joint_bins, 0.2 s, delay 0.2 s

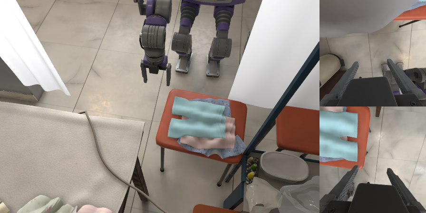R joints -3 36 107 -1 76 3, 570 -150 547, 0 0 -100, 0 -100 0, 80. L joints 7 10 125 2 76 -7, 380 226 564, 0 0 -100, 0 -100 0, 80. Torso joints 42. Camera 1170 3 1391, -50 -12 -86, -19 98 -3

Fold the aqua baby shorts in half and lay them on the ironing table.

128 130 127 128 130 135 255 122 129 128 124 129 127 255 128
